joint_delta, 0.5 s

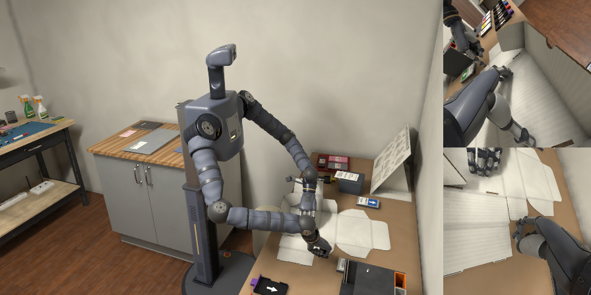R joints 37 37 -48 73 69 -60 -41, 548 -244 820, -10 -15 -98, 52 83 -18, 0, tips 33 78 94, 29 110 122, 5 40 64, -10 38 58, -22 38 54. L joints 40 27 -72 85 70 -47 -40, 448 15 803, 1 -1 -100, -11 99 -1, 96, tips 15 29 113, 21 -121 114, 5 -124 112, -12 -123 111, -29 -118 91. Torso joints 798. Base. Camera 730 -1288 1789, -43 81 -41, 89 44 -7

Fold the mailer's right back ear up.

R458497530502550561444500t501500501i500501499m500500500r500500500l500500500 L493493497475512507478500t500489506i500504502m499504502r500500500 T499 B500500500
